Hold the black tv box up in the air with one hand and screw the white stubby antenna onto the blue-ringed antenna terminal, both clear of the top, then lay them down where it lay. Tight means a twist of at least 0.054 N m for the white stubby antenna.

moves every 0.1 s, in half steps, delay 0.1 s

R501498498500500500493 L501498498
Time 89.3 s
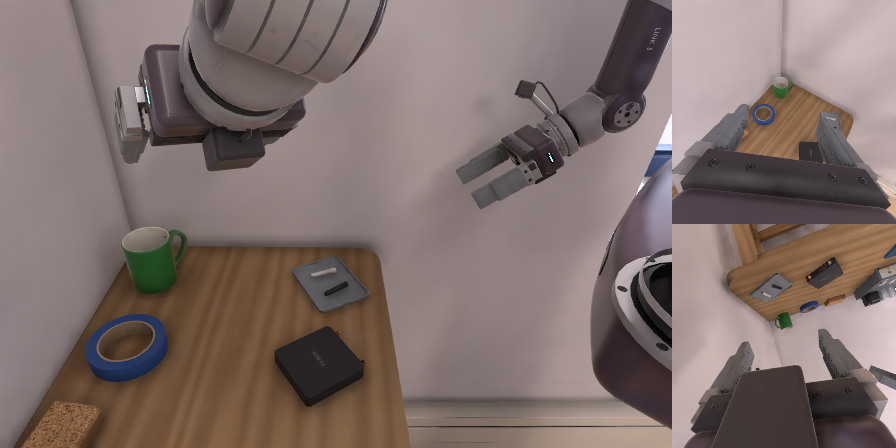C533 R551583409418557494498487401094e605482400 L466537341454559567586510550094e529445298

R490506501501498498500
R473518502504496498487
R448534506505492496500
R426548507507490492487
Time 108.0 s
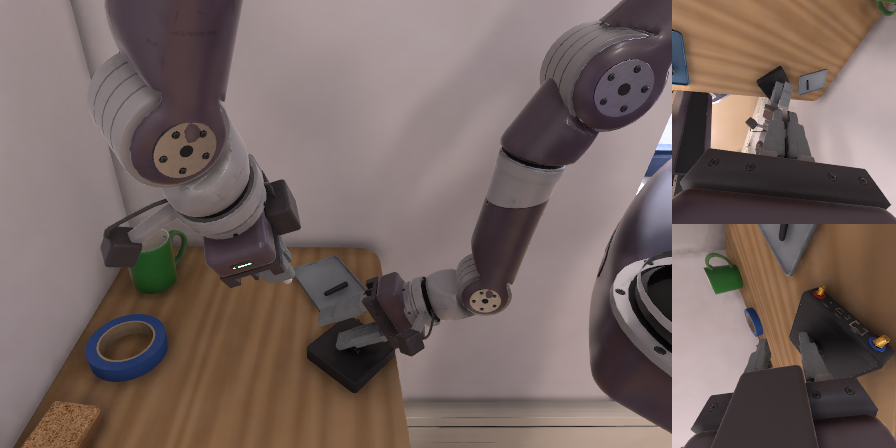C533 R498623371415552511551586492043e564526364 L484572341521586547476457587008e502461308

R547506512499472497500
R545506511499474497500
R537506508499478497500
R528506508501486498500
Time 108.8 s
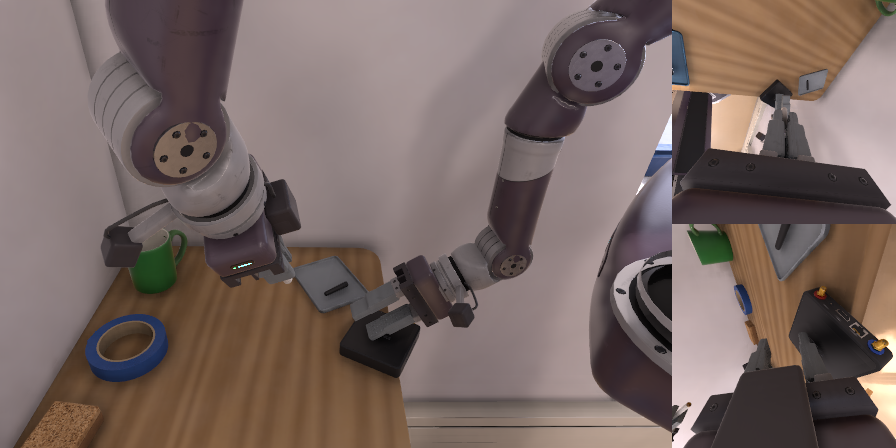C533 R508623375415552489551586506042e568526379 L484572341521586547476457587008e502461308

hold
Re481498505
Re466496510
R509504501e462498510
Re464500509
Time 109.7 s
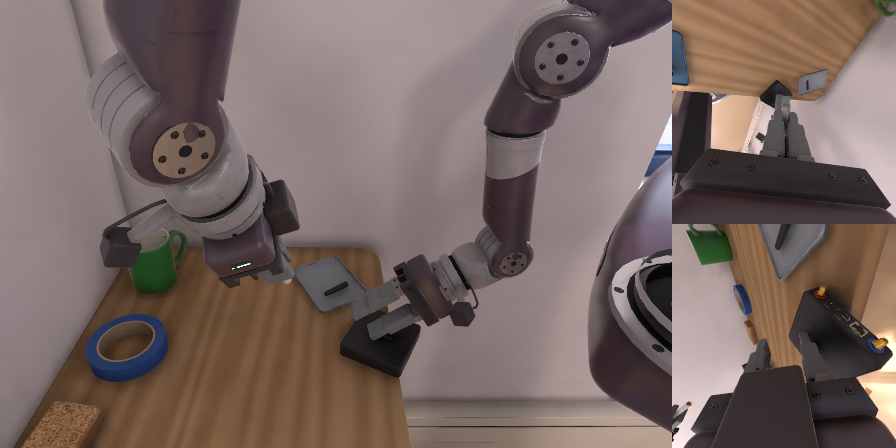C533 R509623375416552489552585506044e560524381 L484572341521586547476457587008e502461308

R533474499501504510500e502494504 Le500500500
R561486499499508521500
R583494501499512529500
R599496502498514534500
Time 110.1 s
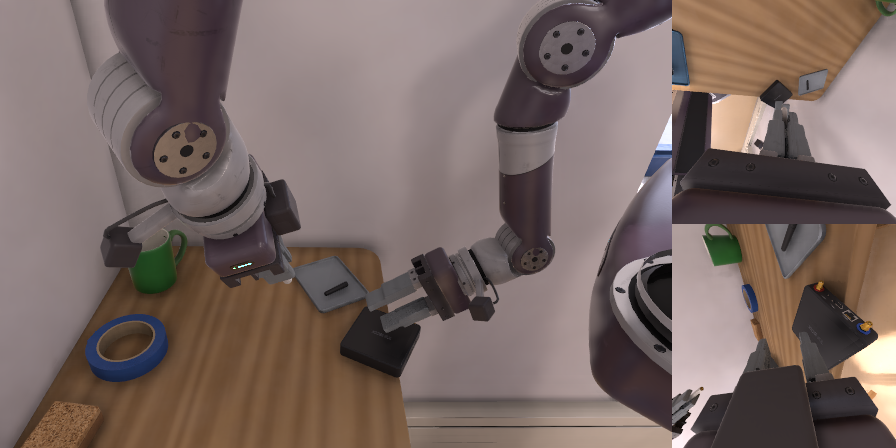C533 R518619375411544492544590504044e563527382 L484572341521586547476457587008e502461308

R597502502499514537500
R582516500499512537500
R558532500499508537500
R531546500500504535500
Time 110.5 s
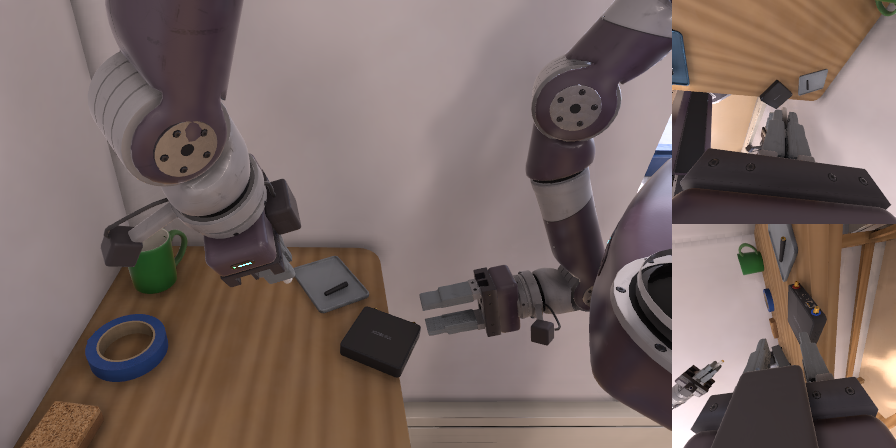C533 R536621375402521500521598500044e574547384 L484572341521586547476457587008e502461308

R510552499500502531500
R496550500500500523500
R482538499499500513500
R463522499
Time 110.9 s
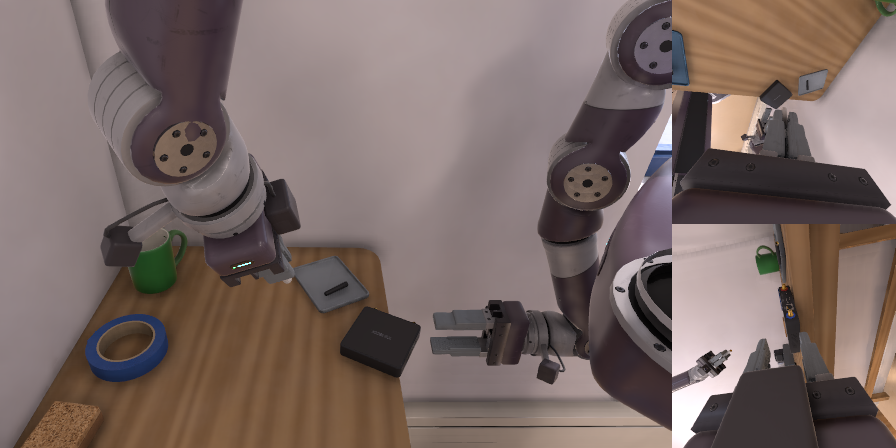C533 R536631375400501501501600500044e581565380 L484572341521586547476457587008e502461308

R452508499500500500500
R451500501
R460500501
R473498502
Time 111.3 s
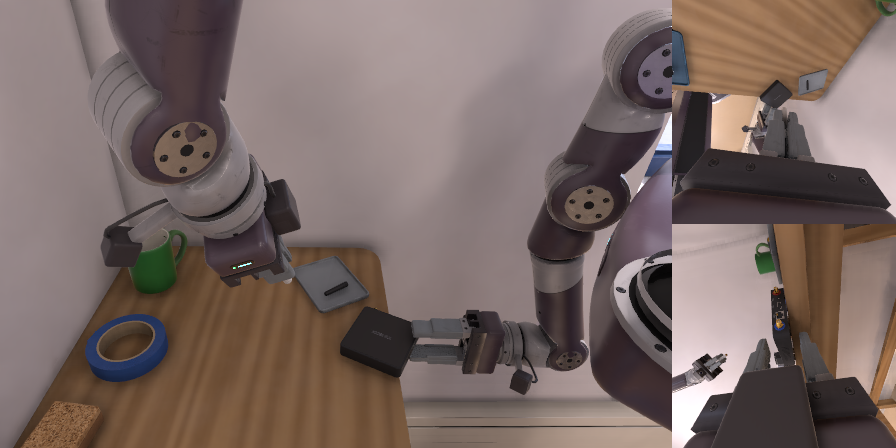C533 R526633375400500501500600500044e577565377 L484572341521586547476457587008e502461308

R488498500
R497498501
hold
R502498501500500500460
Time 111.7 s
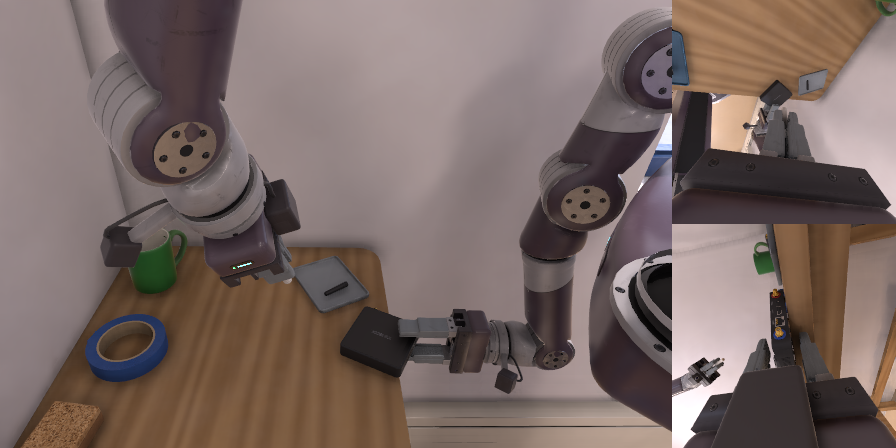C533 R524633375400500501500600500044e576565376 L484572341521586547476457587008e502461308

R502498501500500500460
R503498499500500500460
R503498499500500500490
R503498499500500500490
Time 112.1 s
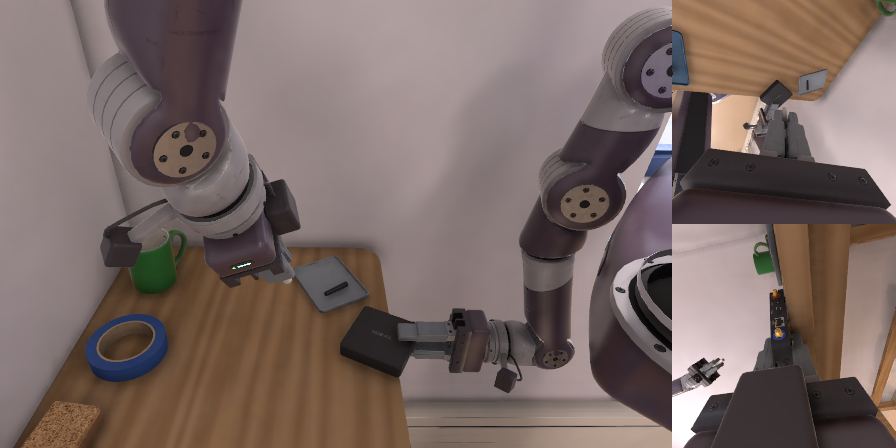C533 R524633375400500501500600500025e576565377 L484572341521586547476457587008e502461308

R503498499502500501490
hold
hold
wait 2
R502488501 L506498501499508502500
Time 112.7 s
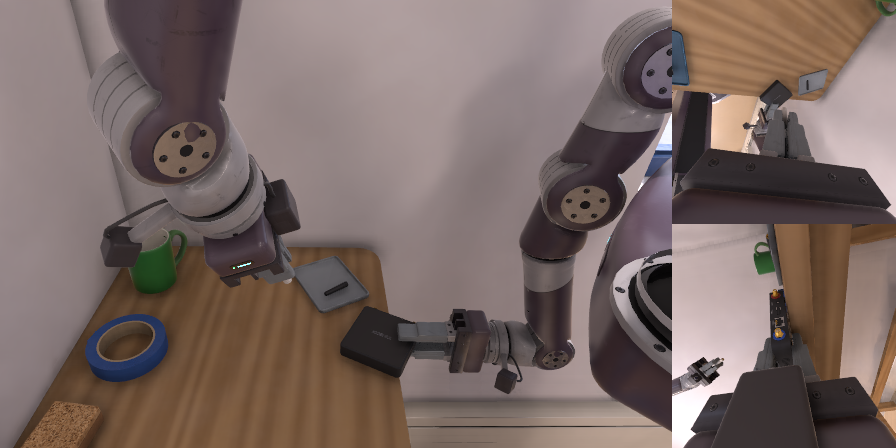C533 R524633375400500501500600500025e576565376 L484572341521586547476457587008e502461308

R502474501 L511496504496516502500
R500458500 L515496509493526503500
R501448498 L516494512492532505500
R495448492507496500500 L518494513492536505500
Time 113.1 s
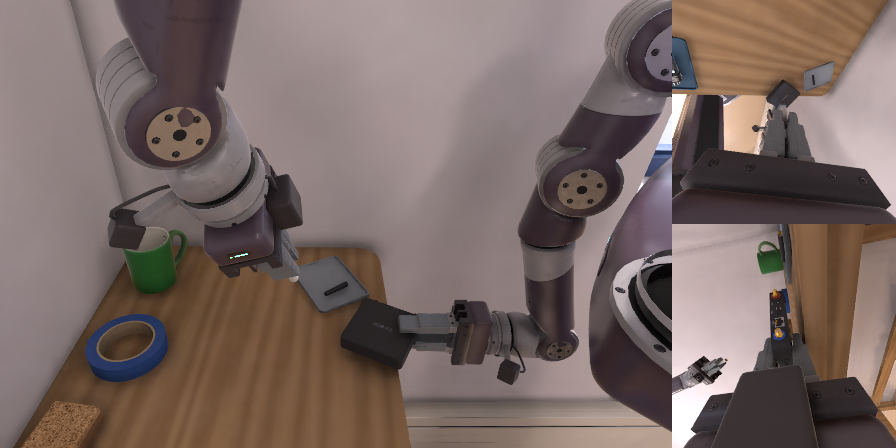C533 R524627375400501501501600500025e574560377 L485572343525587541490460591008e502460310

R490456485517492499500 L521494512492538505500
R484466476525486497500 L519496511492538505500
R482476473531484495500 L518494513492536505500
R481478470532484494500 L518494513492538505500
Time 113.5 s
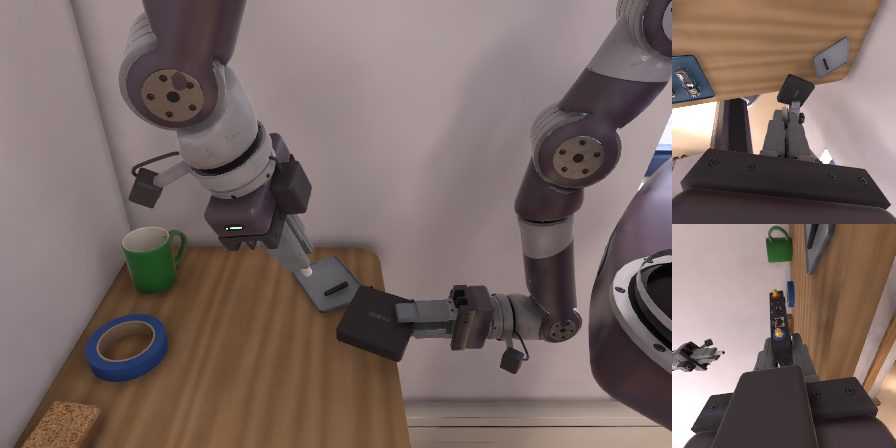C533 R520618371400505493504598517025e569548377 L489571346532591527519466592008e505460317

R481478470532484494500 L518494513491538506500
R481478470532484494500 L517494510492536505500
R481478470534482495500 L517494510492536505500
R482478473534482495500 L516494512492538505500
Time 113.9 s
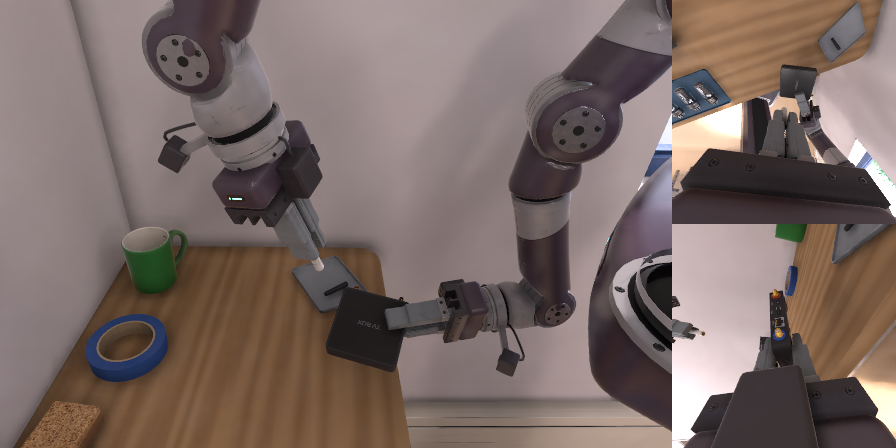C533 R516615365402513484506591541025e565539375 L492570348534593512544473585008e508460322

R482478473532484494500 L516494512491538504500
R482478473533484492500 L516494512491538504500
R482478473533484492500 L516494512492536505500
R482478473532484494500 L514494511492536505500
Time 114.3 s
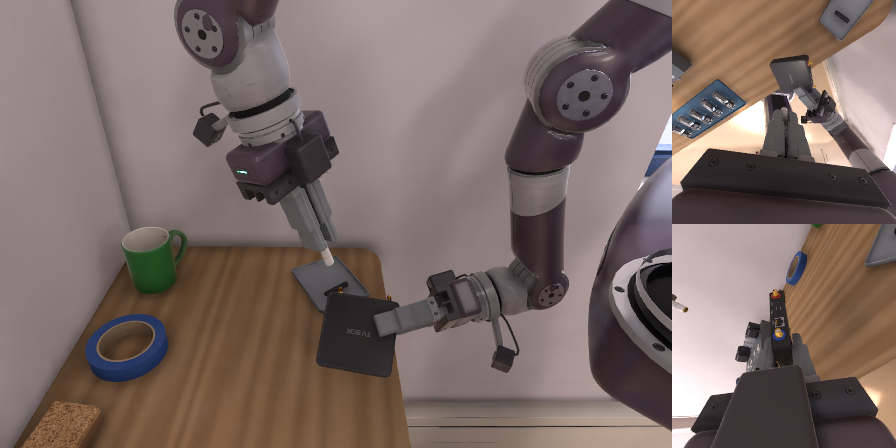C533 R512610359405524478505578562025e562529373 L495569351532595497567480572008e511460328

R482478473532484494500 L514494511492536505500
R482478473532484494500 L513494513492538505500
R483478474532484494500 L513494513491538506500
R483478474533484492500 L513494513491538506500
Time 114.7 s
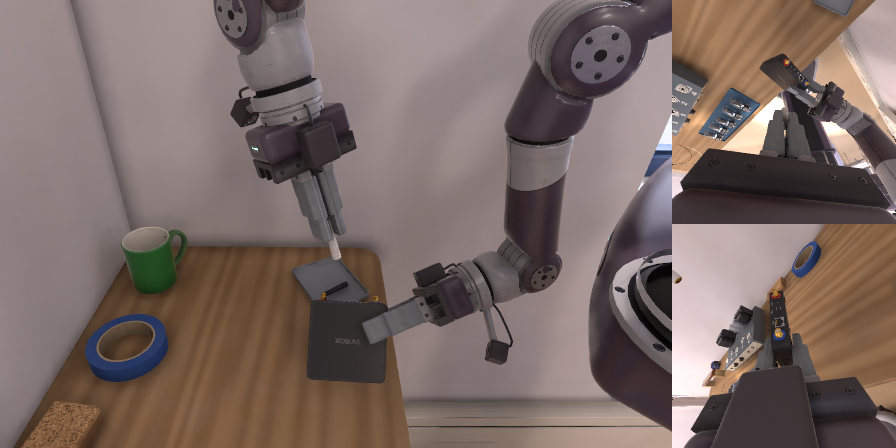C533 R508607353410534474501561579025e560518368 L497568354526595483584486552008e515461334

R483478474533484492500 L513494513492536505500
R483480474532484494500 L514494511492536505500
R482480475532484494500 L513496510492536505500
R486482480526486495500 L511508504493528503500
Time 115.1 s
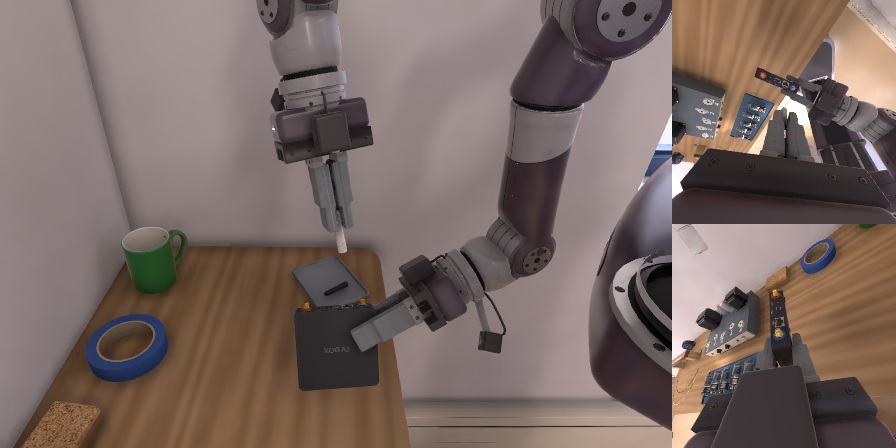C533 R504603348414544474495543590025e560510364 L499568356518595473595491531008e519461338

R492486486518490497500 L510520499496518502500
L510532492
R499496497 L508540486
L508536486500500500500
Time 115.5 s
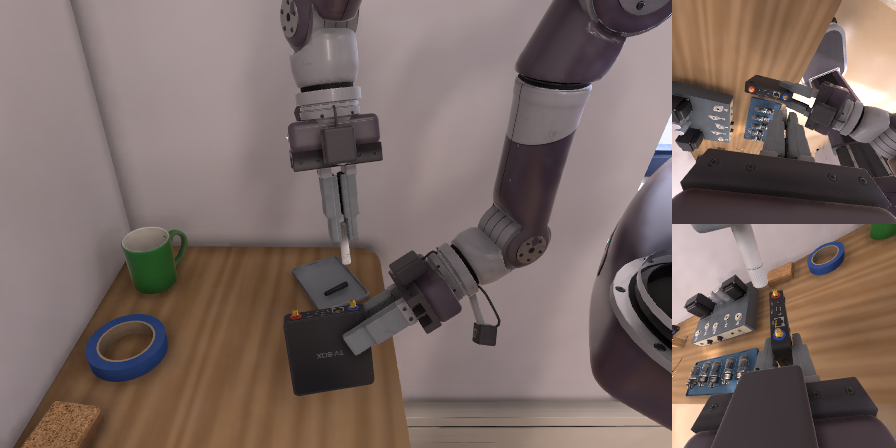C533 R502601346417549474490533594025e560505361 L501574355513594469598493521008e519464342

L506524490
L506512494
hold
hold
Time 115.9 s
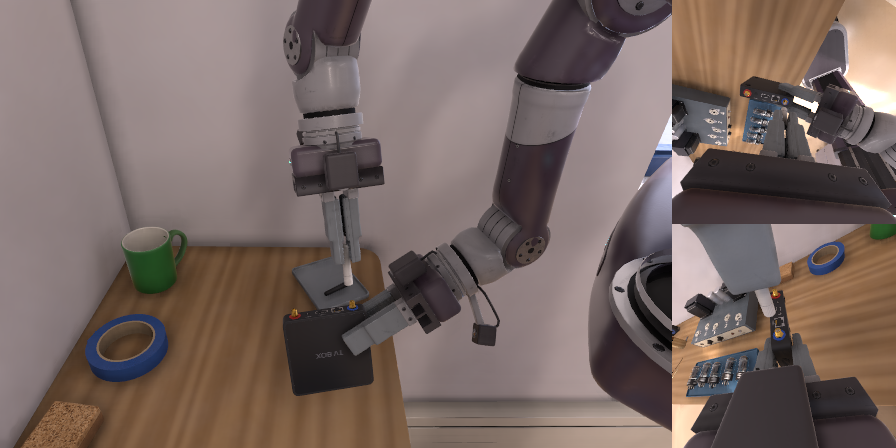C533 R502601346417549474490533594025e560505361 L501578354513594469598493520008e518466343

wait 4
R501498498
hold
hold
hold
L503504499
L504508498
